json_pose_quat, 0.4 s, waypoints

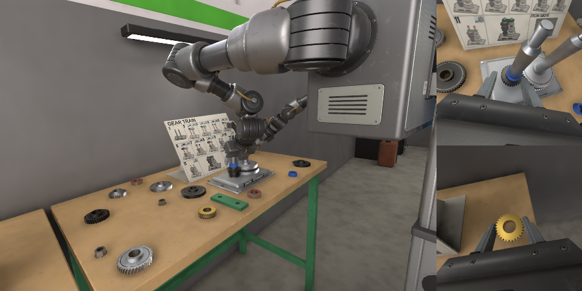R 777 -336 56, 69 15 -71, 22 -98 0, 55. L 495 92 107, 68 -21 -70, -29 -96 0, 51. Base. Camera -150 630 358, 79 -57 -22, -60 -80 -6
{"right": {"position": [0.777, -0.336, 0.056], "rotation": [0.041, -0.918, -0.101, -0.382], "gripper": 0.055}, "left": {"position": [0.495, 0.092, 0.107], "rotation": [0.058, 0.913, -0.135, 0.380], "gripper": 0.051}, "base": [0.000, 0.000, 0.000]}

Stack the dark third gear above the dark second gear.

{"right": {"position": [0.739, -0.290, 0.140], "rotation": [0.042, -0.918, -0.105, -0.381], "gripper": 0.045}, "left": {"position": [0.507, 0.210, 0.103], "rotation": [0.050, 0.917, -0.117, 0.378], "gripper": 0.062}}
